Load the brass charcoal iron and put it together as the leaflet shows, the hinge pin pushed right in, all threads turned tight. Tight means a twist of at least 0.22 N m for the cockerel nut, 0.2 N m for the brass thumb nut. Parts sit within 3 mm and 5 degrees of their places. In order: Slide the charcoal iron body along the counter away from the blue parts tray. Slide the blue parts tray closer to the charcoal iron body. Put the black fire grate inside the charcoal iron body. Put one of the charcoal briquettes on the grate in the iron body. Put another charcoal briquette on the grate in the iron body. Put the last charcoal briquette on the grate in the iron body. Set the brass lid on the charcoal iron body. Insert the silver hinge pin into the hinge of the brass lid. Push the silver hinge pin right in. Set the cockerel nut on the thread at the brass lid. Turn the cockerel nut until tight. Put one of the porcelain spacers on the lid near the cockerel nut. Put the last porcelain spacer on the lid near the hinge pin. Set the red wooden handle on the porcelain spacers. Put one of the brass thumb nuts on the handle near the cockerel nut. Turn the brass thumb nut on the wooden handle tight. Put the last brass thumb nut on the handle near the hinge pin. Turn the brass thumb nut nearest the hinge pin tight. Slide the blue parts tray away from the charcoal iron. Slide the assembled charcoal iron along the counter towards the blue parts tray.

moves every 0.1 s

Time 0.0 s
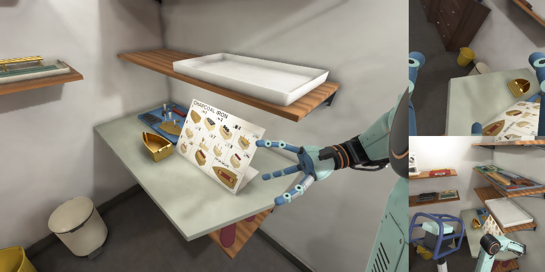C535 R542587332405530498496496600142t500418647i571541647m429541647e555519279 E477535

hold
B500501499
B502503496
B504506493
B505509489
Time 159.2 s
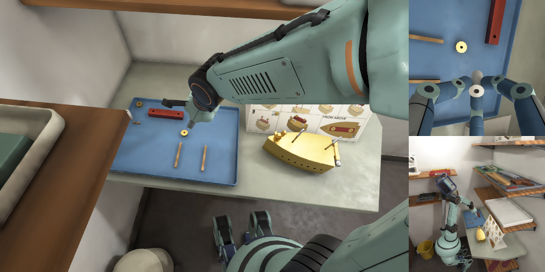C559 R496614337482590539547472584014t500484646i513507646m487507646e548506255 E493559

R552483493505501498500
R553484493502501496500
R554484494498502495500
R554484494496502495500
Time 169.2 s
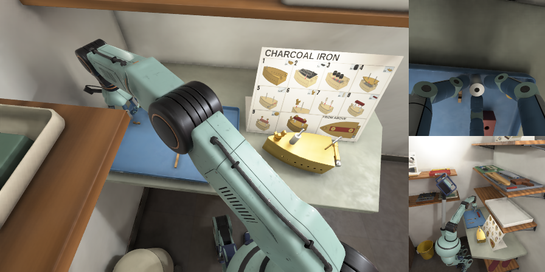C559 R423638360493599507551497586023t500480647i517510647m483510647e491564298 E493559

Rt500505500i495497500m505497500
Rt500505500i495497500m505497500
Rt500501499i499499499m501499499
Rt500504498i495497497m505497497
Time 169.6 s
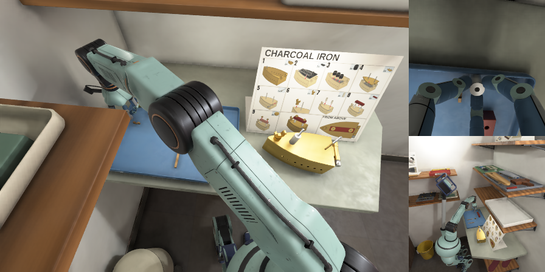C559 R423638360493599507551497586017t500483647i514508647m486508647e491564298 E493559

Rt500507496i491494494m509495494
Rt500509496i488493494m512493494
hold
Rt500506497i492496496m507496496
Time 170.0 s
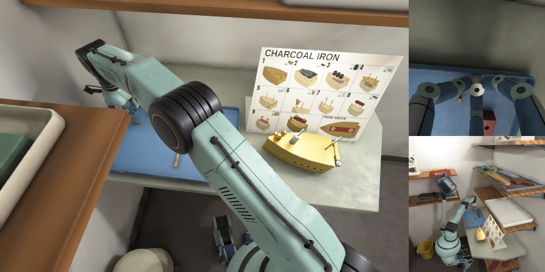C559 R423638360493599507551497586014t500484646i513507646m487507646e491564298 E493559

hold
hold
R500495500
R500490500
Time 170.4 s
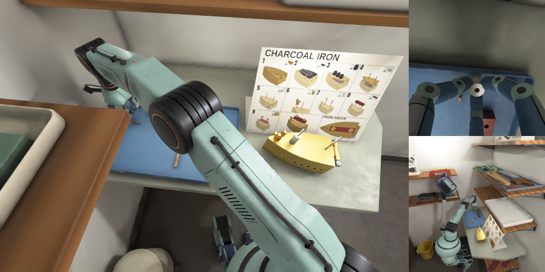C559 R423637360493599507551497586015t500484646i513508646m486507646e491564298 E493559

R500488500
R500490500
R500494500
hold
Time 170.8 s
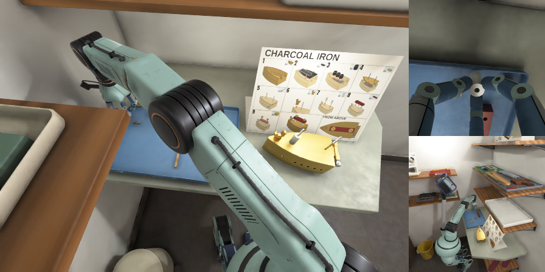C559 R423633360493599507551497586015t500484646i513508646m486507646e492563297 E493559

hold
Ri493495496m508497497
R501499499
R507494499502500501500
R515489498505499502500
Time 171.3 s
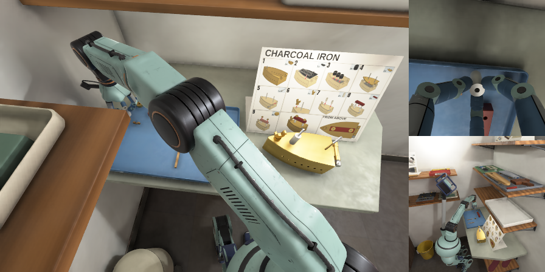C559 R424633360493599509551497586015t500485646i513508646m487508646e493560297 E493559

R529484495509498504500
R541482492510498505500t500507497i491494495m510495495
R551481491510497504500t500508497i489493495
R555483490510497503500i489493494m511494494
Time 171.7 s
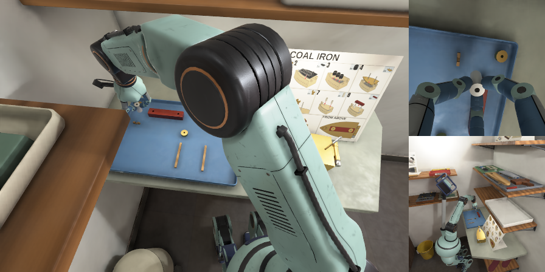C559 R441625358485596523548487587015t500485646i513507646m487508646e510534289 E493559

R556485489510497502500
R558486489509498502500t500508496
R558488489507498501500
R557489490506498500500t500507497i490495495m509496496
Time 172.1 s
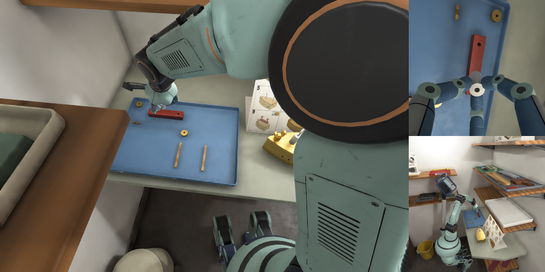C559 R466618354480591536546477586014t500485646i513507646m487507646e529517276 E493559

R557489490505498499500i489494494m510495495
R558489490504498498500t500508496
R558489490503498497500
R557489490502499496500
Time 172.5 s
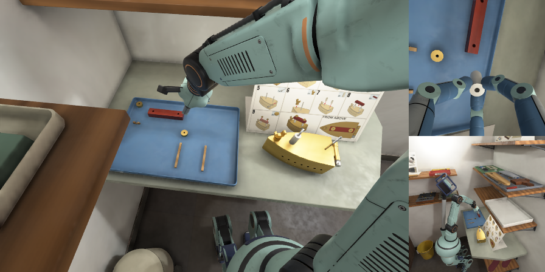C559 R491613349480589541542470585014t500485646i513508646m487507646e543509263 E493559

R557489489500499496500
R556489489499499496500
R557489489498498495500
R558490489496498495500
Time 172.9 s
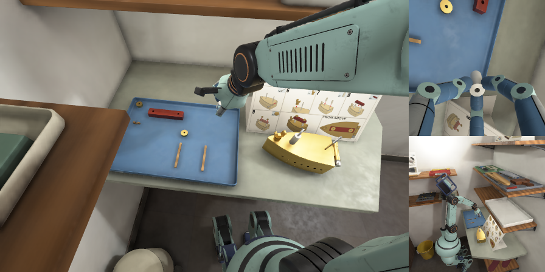C559 R517608344484590541538468587014t500485646i513508646m487507646e551505249 E493559

R557490488494498495500
R556490487493498495500
R557489486492498496500
R556490486491498496500
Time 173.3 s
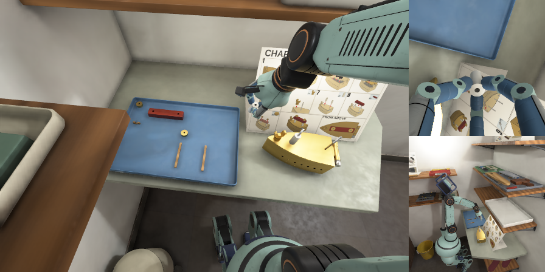C559 R541604338487594532534474590014t500485646i513508646m487507646e550504241 E493559

R557489485490497496500
R556490483489497497500
R555490482488497497500
R555490480489497497500
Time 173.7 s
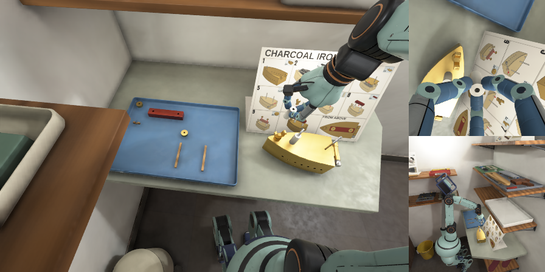C559 R566599330490598517528487595014t500485646i513508646m487507646e547505243 E493559

R555492478490497498500
R554493477491497498500
R549495478494497498500
R543498479496498499500
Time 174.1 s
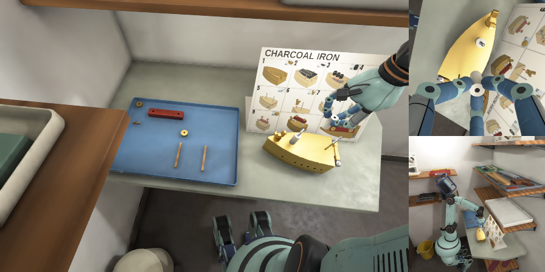C559 R589596320491599506524496597014t500485646i513508646m487507646e547505249 E493559

R531501484497498499500
R520502490
R510501495t500506498i491494495m509496496
Rt500505498i492495496m508497497
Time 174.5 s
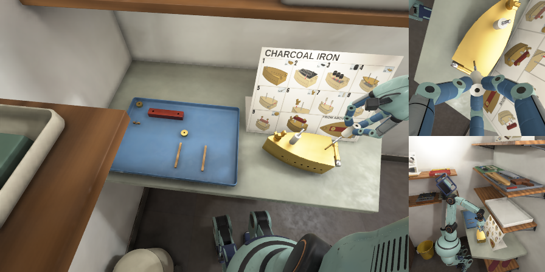C559 R598597314491600504522498598014t500485646i513508646m487507646e549506251 E493559

hold
hold
hold
R500504501499500499500
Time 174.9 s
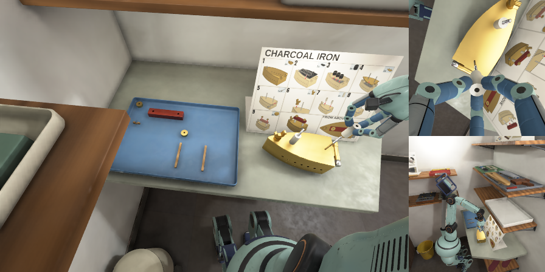C559 R598597314492600503522499598015t500484646i513507646m487508647e549506251 E493559

R499508502498500498500
R499509502
R499508501499500499500
R500506500
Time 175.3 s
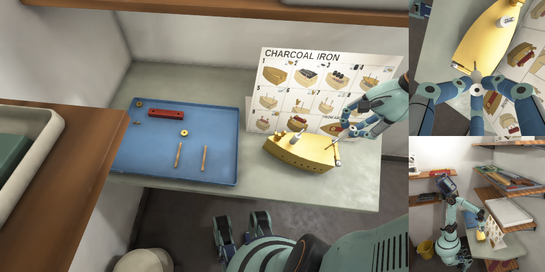C559 R598600315494600501522500598015t500484646i513507646m487508647e550506252 E493559

R500505500
R500503500
hold
hold
R500500500
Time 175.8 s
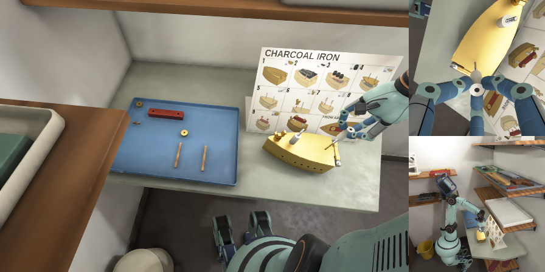C559 R598602315494600501522501598015t500484646i513507646m487508647e550506253 E493559

R500502500
R500510500
R500519500
R500525500
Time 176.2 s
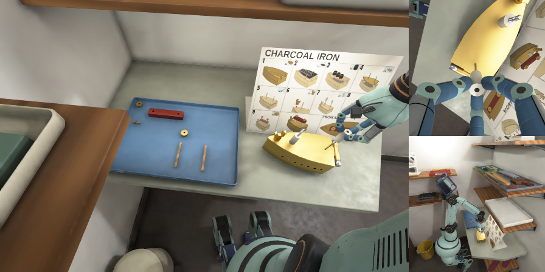C559 R598605315494600501522501598015t500484646i513507646m487508647e551506254 E493559

R500527500
R500525500t500506497m508496496
R500522500
R500516500i492496496
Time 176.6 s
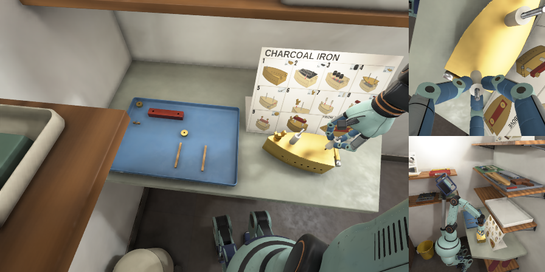C559 R598617315494600501522501598015t500484646i513507646m487508647e555507259 E493559

R500512500t500504498i494497497m506497497
R500507500t500501499i498499499m502499499
Rt500499500i501500500m499501500
Rt500497500i503501500m497502500
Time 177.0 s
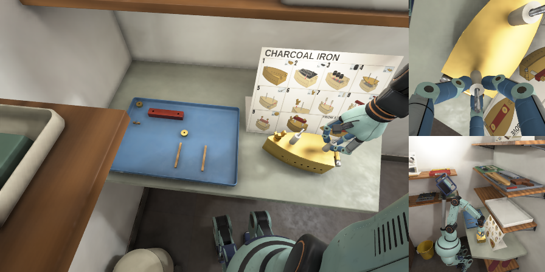C559 R598620315494600501522501598017t500483646i514508647m486508647e556508260 E493559

Rt500496500i503502500m497502500
Rm497502500
Rt500499500
Ri501501500
Rt500500501
Rt500499500
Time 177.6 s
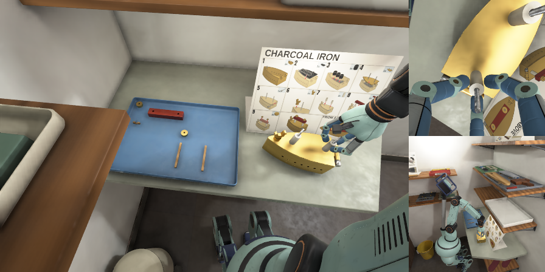C559 R598620315494600501522501598024t500480646i517510647m483510647e556508260 E493559

hold
hold
R500489500
R499479500500499499500t500494500i506503500m495503500
R492477504500496498500t500483500i516509500m485509500
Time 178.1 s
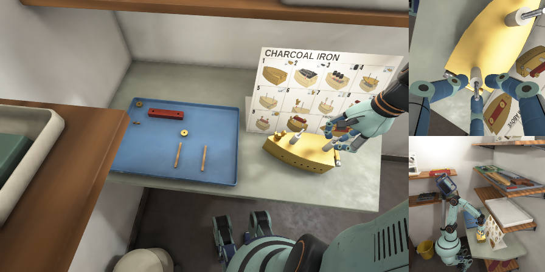C559 R598615315495600501520500598030t500476646i519511647m481511647e554507258 E493559

R483478510500493498500
R469479515501489497500
R456481517503487496500
R448485516506487497500
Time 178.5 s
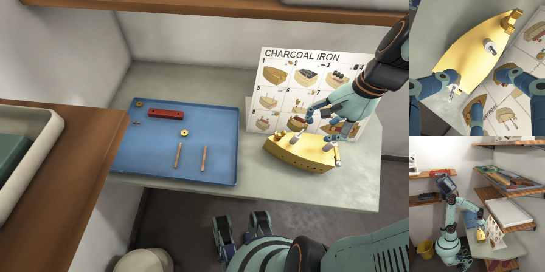C559 R583606322500600503504496600059t500462646i533519647m468519647e549506250 E493559

R446489514508488498500
R444493513510489499500
R443497513513489500500
R442501512515489501500
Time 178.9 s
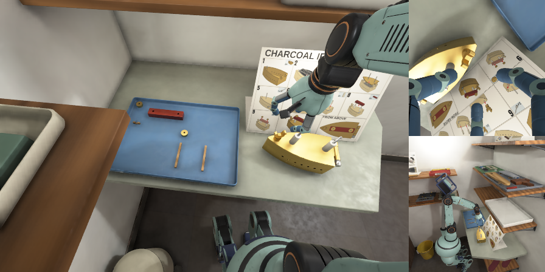C559 R561603328501598518488483598060t500462646i533519647m468519647e548504239 E493559

R444504512515490502500
R444508513514490502500
R444510514513490503500
R445513515511490503500
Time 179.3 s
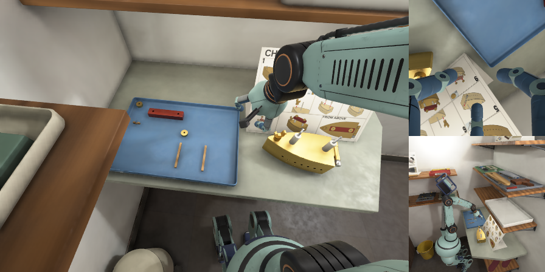C559 R534606335495592539473461588060t500462646i533519647m468519647e553504236 E493559

R445515515509489503500
R446516516506489502500
R446517517504489501500
R446518518502489500500
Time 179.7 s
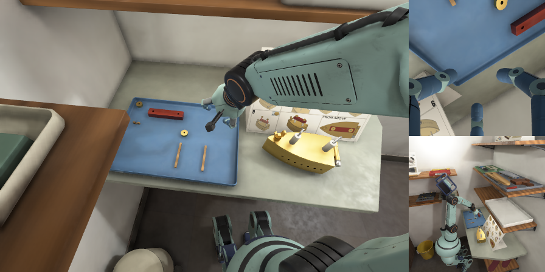C559 R510613342487588545460454579060t500462646i533519647m468519647e551505250 E493559

R447519518499489499500
R448520520496489497500
R448520521494489495500
R448520521491488494500
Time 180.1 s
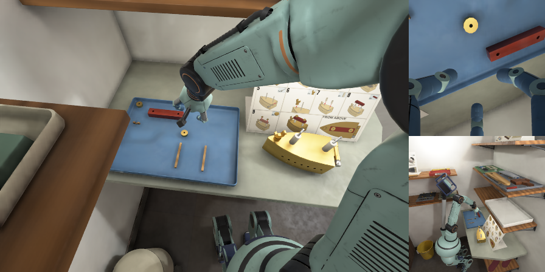C559 R490620350486591538446461575060t500462646i533519647m468519647e539511269 E493559

R449521522488487492500
R451522522486487491500
R455522520485487492500
R463520516486488493500
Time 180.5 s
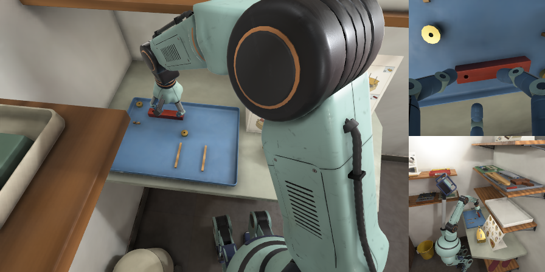C559 R467631359495599512427488567060t500462646i533519647m468519647e521528288 E493559

R473517513488490494500
R482513509492493496500
R490509505495496498500
R496504502
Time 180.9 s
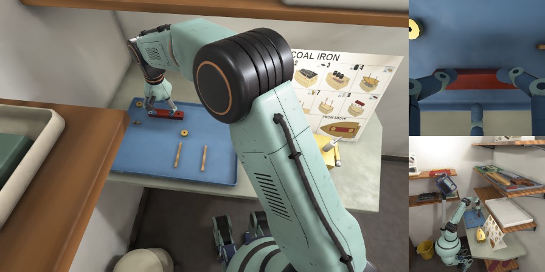C559 R460636361500600501421499561060t500462646i533519647m468519647e512542298 E493559

R500501501499500500500
R501499500500500500500
R500500500
R500501500
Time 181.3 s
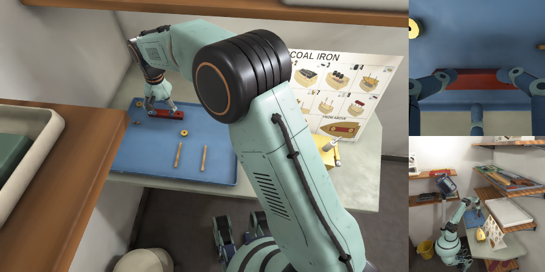C559 R460636362500600500420500560060t500462646i533519647m468519647e511543298 E493559

R501508500
R502516500
R501519500
R500517500
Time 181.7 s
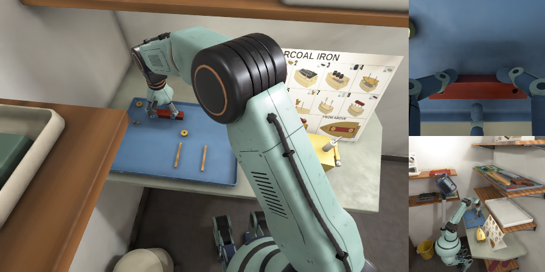C559 R460643362500600500420500561060t500462646i533519647m468519647e511544300 E493559

R500509500
R500503500
hold
Rt500505500i495497500m505497500
Rt500511500i490494500
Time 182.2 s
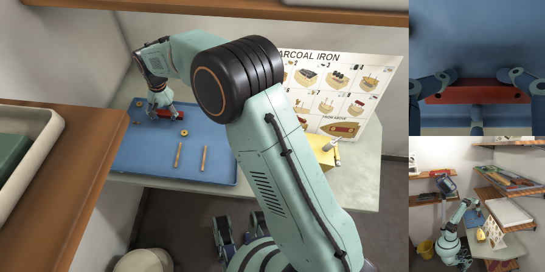C559 R460644362500600500420500561059t500463646i533519647m468519647e510545300 E493559

hold
Rt500504500i495497500m505497500
Rt500502500i497499500m505497500
Rt500505498i493496497m508495497
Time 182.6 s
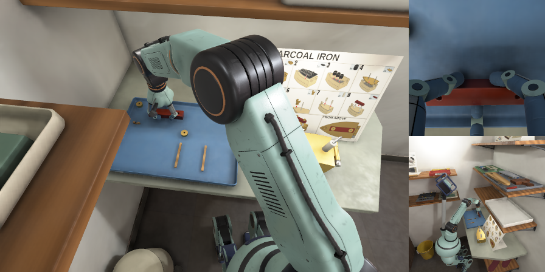C559 R460644362500600500420500561042t500472646i525514647m474515647e510545300 E493559

Rt500511496i486492494m513492494
Rt500512496i485492493m515491493
Rt500508497i489497496m513492494
Rt500504499i494502499m511493496
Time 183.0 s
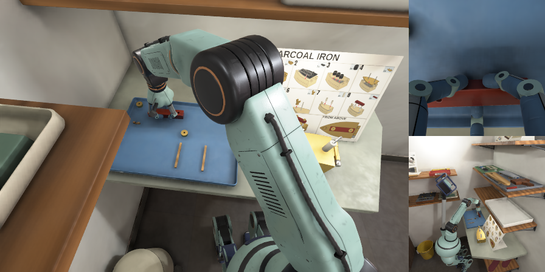C559 R460644362500600500420500561031t500478644i518507643m475515646e510545300 E493559

Rt500501500i497506501m508494497
Rt500500501i499507502m506495498
Rt500499501i500506501m505495498
R500499500t500497501i502505501m504497499
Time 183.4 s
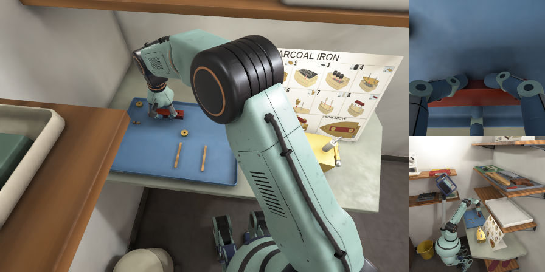C559 R460644362500600500420500561034t500477646i519510645m473515647e510545300 E493559

R500493500i502504501m503498499
R500487500m503499499
R500485499t500499500
R500487500
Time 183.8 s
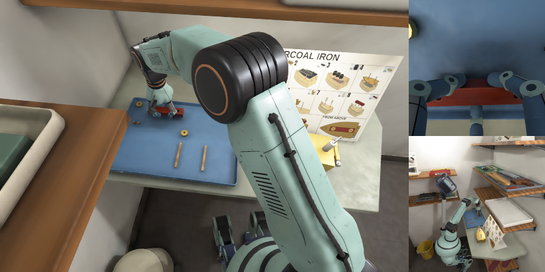C559 R460640362500600500420500561039t500474646i522512646m473515647e511544299 E493559

R500493500i498501500m505498499
R500498500t500502499i497501499m506497498
Ri496500499m507496498
hold
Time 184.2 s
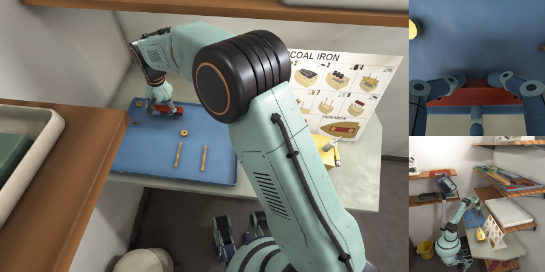C559 R460638362500600500420500561038t500474646i522513646m474515647e511543299 E493559

R501499500t500502499i496498498m506497498
R503497499502504501500
R506493498504509502500
R511488496506514504500t500503500i496499499m507496498
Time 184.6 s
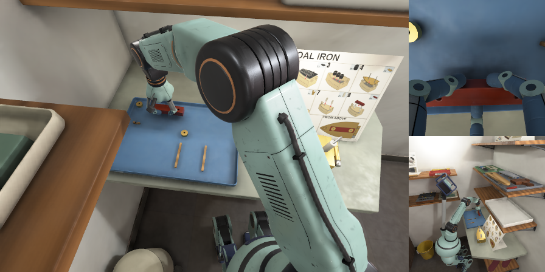C559 R462637361498600503425497566037t500475645i521511645m474515647e513540297 E493559

R517486494508520505500t500504499i495499499m508495497
R525483492510525507500
R531482491511528509500i495500499
R534482490509528511500t500501500i497501500m506496498
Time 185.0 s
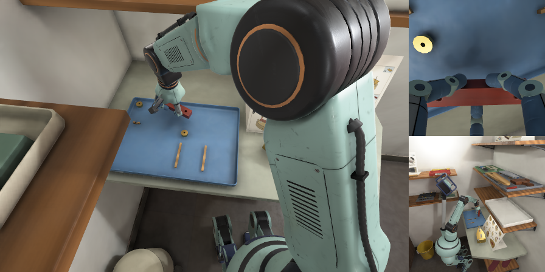C559 R472630359492598520454478586035t500476645i521510645m474515647e524525287 E493559

R536483489508528512500i498502500m505497499
R539484488507529512500t500500501i499503500m504497499
R541485488506529513500i499503500m503498499
R542485488505529514500t500499500i500503500
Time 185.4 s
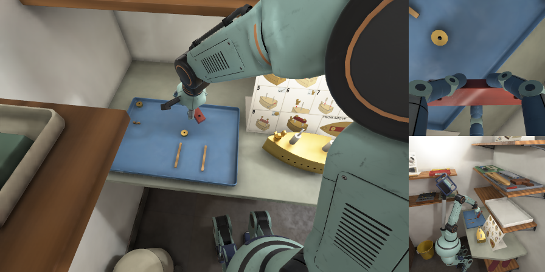C559 R486623355486593534494465593037t500475646i521511646m473515647e537514273 E493559

R543485487503529513500i501502500m503498499
R544485487501529513500t500499500i501501500m503499499
R546485487499529513500t500499500
R547485486497529512500i499500500
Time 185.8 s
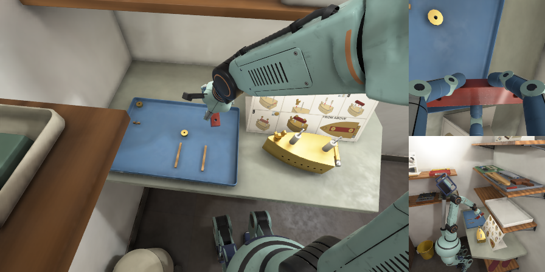C559 R508616348485588545547466581039t500474646i523512646m473515647e547507258 E493559

R547485486496529511500t500501500i497500500m504499499
R547485487495529511500t500502499i496499499m504498499
R547486487493529510500t500503499m505498499
R547487486491529509500t500502499i497499499
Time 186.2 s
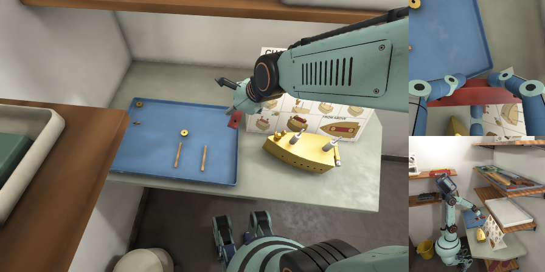C559 R526610343489588545579481558038t500474646i522512646m473515647e552505244 E493559

R547487486489529508500t500501500i498500500m504498499
R546488486488529507500i499501500
R546489486487529506500t500499500
R545490486486528505500m503498499
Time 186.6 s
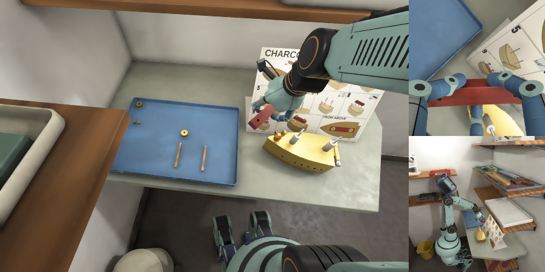C559 R547605336495594534598499519038t500475646i522512646m473515647e550504238 E493559

R545492485485529504500t500499500i499501500
R544494484485530503500m502499499
R543496484486529502500t500501500i498501499m504498499
R543498484487529501500t500502500i498500499
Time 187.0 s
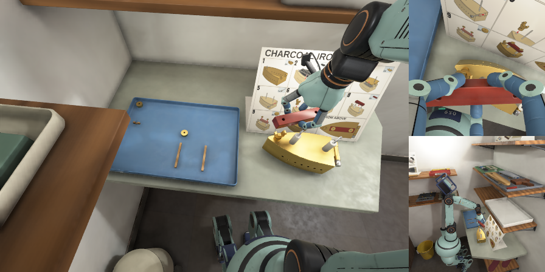C559 R569601328499599513595505469039t500474646i522512646m473515647e547505243 E493559

R539500484488528500500m506498499
R531502487490524499500
R523505490493520499500m504498499
R515504494495513499500i499500500
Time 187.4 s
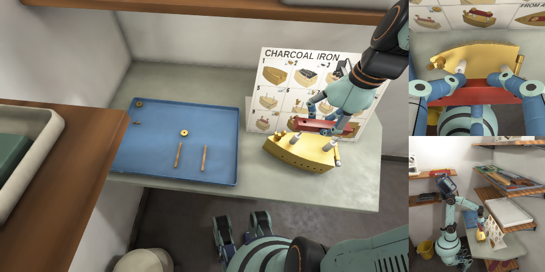C559 R582602321501600499577499436038t500475646i522512646m474515647e548505249 E493559

R509503496497508499500t500500499i499501500m502498499
R504502498498504499500
Rt500499500i499501500
Rt500500501m503498499
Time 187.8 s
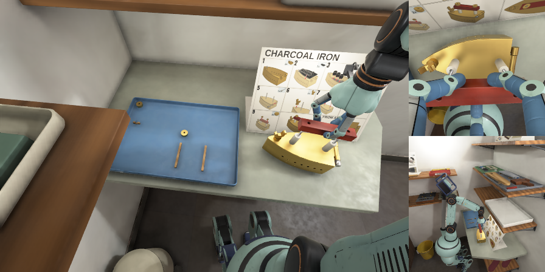C559 R585603320502600496572496430038t500474646i522512646m473515647e549506251 E493559

Rt500503500i496499499m506497498
hold
R501501501502500498500
R503502502504500497500t500501499i498500499m505497498
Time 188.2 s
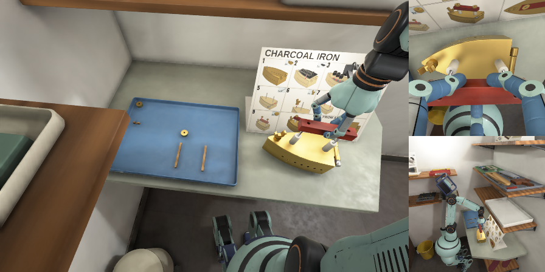C559 R585603320502600496572496430037t500475646i521511646m474515647e549506251 E493559

Ri499501500m504498499
R501500500501501499500m503498499
Rt500500501
hold
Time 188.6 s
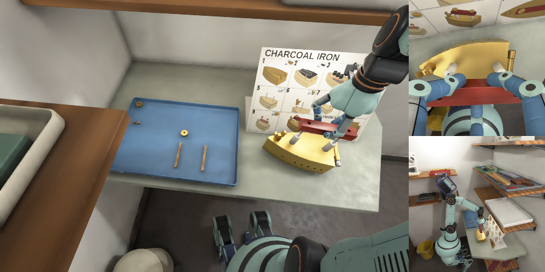C559 R586604321505600499571496430038t500475646i522511646m474515647e549505249 E493559

hold
R500504500501500500500i499501500m503498499
R500508500t500500499m502498499
R500509499501501500500
